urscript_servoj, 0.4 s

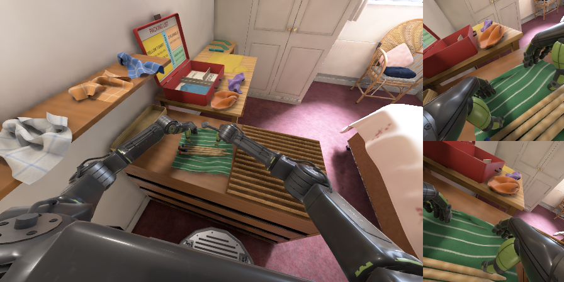R joints 57 1 -74 62 20 -58 78, 600 85 722, 7 25 -96, 99 -9 5, 71, tips 15 5 125, 21 90 126, 4 91 126, -13 90 122, -28 90 109. L joints 37 38 -42 83 44 -52 30, 586 223 720, 2 -24 -97, -100 5 -4, 53, tips 15 -14 124, 21 -81 125, 4 -83 125, -13 -84 122, -28 -85 109. Torso joints 344. Base. Head 12 50. Camera 98 18 1308, 63 13 -77, 21 -98 0
servoj([0.9873, 0.0238, -1.2882, 1.0891, 0.3506, -1.0181, 1.3579]) # right
rq_move(67) # right
set_thumb([0.015, 0.005, 0.125]) # right
set_index([0.021, 0.090, 0.126]) # right
set_middle([0.004, 0.091, 0.126]) # right
set_ring([-0.013, 0.090, 0.122]) # right
set_little([-0.028, 0.090, 0.109]) # right
servoj([0.6411, 0.6662, -0.7266, 1.4500, 0.7742, -0.8992, 0.5241]) # left
rq_move(113) # left
set_thumb([0.015, -0.014, 0.124]) # left
set_index([0.021, -0.081, 0.125]) # left
set_middle([0.004, -0.083, 0.125]) # left
set_ring([-0.013, -0.084, 0.122]) # left
set_little([-0.028, -0.085, 0.109]) # left
set_torso([0.344])
set_base([0.000, 0.000, 0.0000])
set_head([0.2083, 0.8722])

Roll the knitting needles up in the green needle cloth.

servoj([0.9831, 0.0351, -1.2871, 1.1236, 0.3719, -1.0452, 1.3411]) # right
rq_move(138) # right
set_thumb([0.015, 0.019, 0.124]) # right
set_index([0.021, 0.076, 0.125]) # right
set_middle([0.004, 0.075, 0.125]) # right
set_ring([-0.013, 0.075, 0.122]) # right
set_little([-0.027, 0.081, 0.109]) # right
servoj([0.6282, 0.6822, -0.7246, 1.4935, 0.7478, -0.9375, 0.5649]) # left
rq_move(150) # left
set_thumb([0.015, -0.019, 0.124]) # left
set_index([0.021, -0.073, 0.126]) # left
set_middle([0.004, -0.074, 0.125]) # left
set_ring([-0.013, -0.076, 0.122]) # left
set_little([-0.028, -0.076, 0.109]) # left
set_base([0.000, 0.000, -0.0002])
set_head([0.2061, 0.8725])
